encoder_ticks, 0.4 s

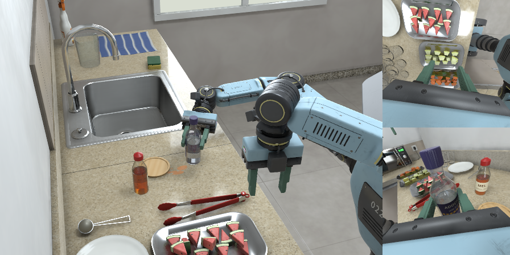R joints -24 97 20 85 -8 63 -87, 462 -431 1077, 49 83 -25, 86 -51 1, 49. L joints 146 -6 -128 51 -23 102 124, 426 -6 1249, -1 1 -100, -99 16 1, 55. Torso joints 218. Camera 772 580 1841, -24 -80 -55, -96 29 0
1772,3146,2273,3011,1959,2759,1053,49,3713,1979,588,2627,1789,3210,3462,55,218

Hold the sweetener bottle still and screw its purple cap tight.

1824,3159,2278,3141,1929,2671,1134,44,3721,2001,606,2659,1774,3206,3604,55,219
